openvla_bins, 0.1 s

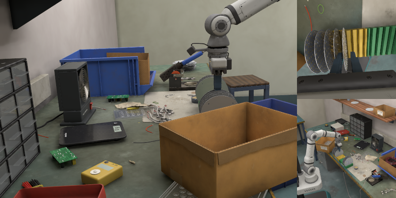R 236 -26 1205, 5 96 28, 7 -29 96, 19. Camera 1201, -5 -96 -27

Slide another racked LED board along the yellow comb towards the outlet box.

128 128 128 128 128 128 45
